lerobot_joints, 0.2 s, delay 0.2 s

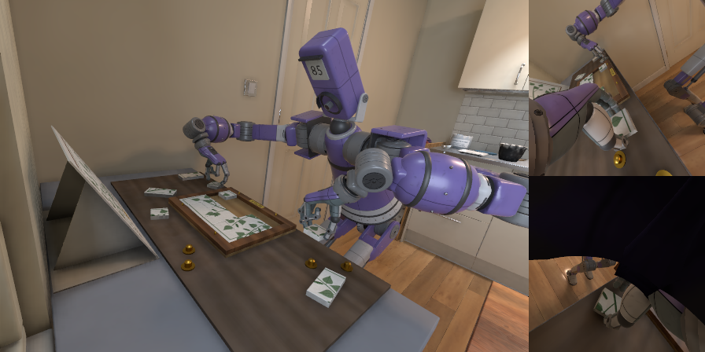R joints 109 67 -69 89 120 -101 -98, 447 -314 43, 0 0 -100, -56 83 0, 56, tips 15 11 124, 24 82 125, 6 83 125, -10 40 66. L joints 120 84 -79 129 116 -63 -41, 384 207 78, 0 -2 -100, -15 99 -2, 45, tips 15 -16 124, 24 -76 125, 7 -76 125, -10 -42 56. Torso joints 253. Base. Camera 838 597 383, -54 -79 -30, -84 54 11
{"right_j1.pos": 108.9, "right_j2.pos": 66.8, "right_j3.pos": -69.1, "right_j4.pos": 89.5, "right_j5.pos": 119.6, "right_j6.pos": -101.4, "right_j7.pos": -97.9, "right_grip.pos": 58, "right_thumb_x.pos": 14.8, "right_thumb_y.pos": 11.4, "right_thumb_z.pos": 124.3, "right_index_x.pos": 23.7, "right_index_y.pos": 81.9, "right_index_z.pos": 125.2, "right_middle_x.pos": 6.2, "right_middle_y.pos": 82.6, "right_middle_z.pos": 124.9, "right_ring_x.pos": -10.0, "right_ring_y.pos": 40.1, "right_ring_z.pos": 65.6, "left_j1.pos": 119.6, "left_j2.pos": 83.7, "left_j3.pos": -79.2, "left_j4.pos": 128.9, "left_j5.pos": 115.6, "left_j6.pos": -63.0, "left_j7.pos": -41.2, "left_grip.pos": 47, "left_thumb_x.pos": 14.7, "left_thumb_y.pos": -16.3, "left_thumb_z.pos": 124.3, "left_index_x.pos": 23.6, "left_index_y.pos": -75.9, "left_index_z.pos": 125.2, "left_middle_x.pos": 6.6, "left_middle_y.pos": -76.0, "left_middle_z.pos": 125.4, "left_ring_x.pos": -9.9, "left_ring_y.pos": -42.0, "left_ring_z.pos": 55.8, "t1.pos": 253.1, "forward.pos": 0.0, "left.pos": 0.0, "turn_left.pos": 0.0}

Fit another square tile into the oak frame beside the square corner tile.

{"right_j1.pos": 108.9, "right_j2.pos": 66.8, "right_j3.pos": -69.1, "right_j4.pos": 89.4, "right_j5.pos": 119.6, "right_j6.pos": -101.4, "right_j7.pos": -98.0, "right_grip.pos": 58, "right_thumb_x.pos": 14.9, "right_thumb_y.pos": 11.2, "right_thumb_z.pos": 124.3, "right_index_x.pos": 23.7, "right_index_y.pos": 81.5, "right_index_z.pos": 125.2, "right_middle_x.pos": 6.2, "right_middle_y.pos": 82.7, "right_middle_z.pos": 124.8, "right_ring_x.pos": -10.0, "right_ring_y.pos": 40.5, "right_ring_z.pos": 64.9, "left_j1.pos": 124.1, "left_j2.pos": 65.0, "left_j3.pos": -83.3, "left_j4.pos": 130.2, "left_j5.pos": 104.8, "left_j6.pos": -54.5, "left_j7.pos": -19.9, "left_grip.pos": 31, "left_thumb_x.pos": 15.2, "left_thumb_y.pos": -28.8, "left_thumb_z.pos": 122.4, "left_index_x.pos": 23.5, "left_index_y.pos": -69.2, "left_index_z.pos": 124.4, "left_middle_x.pos": 6.2, "left_middle_y.pos": -68.9, "left_middle_z.pos": 123.4, "left_ring_x.pos": -9.9, "left_ring_y.pos": -42.0, "left_ring_z.pos": 55.7, "t1.pos": 252.9, "forward.pos": -0.2, "left.pos": 0.1, "turn_left.pos": 0.0}
